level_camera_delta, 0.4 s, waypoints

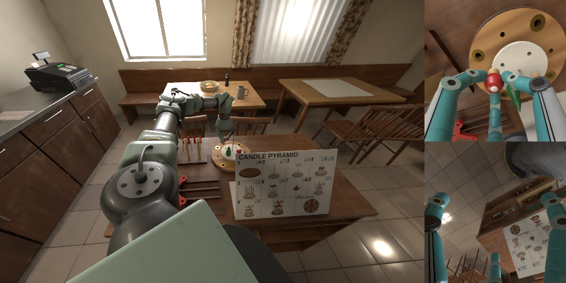R 427 280 -45, 0 100 0, -56 0 83, 142, tips 0 -82 147, 71 41 147, -71 41 147. L 67 548 640, 2 100 -2, 98 -1 22, 26, tips 0 19 147, 19 -12 147, -19 -11 146. Base. Head 56 41. Camera 671, 0 66 75, 100 0 0

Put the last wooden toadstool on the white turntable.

L515514495500510500485t500490496i485508493m514507493 B500500500 E499500
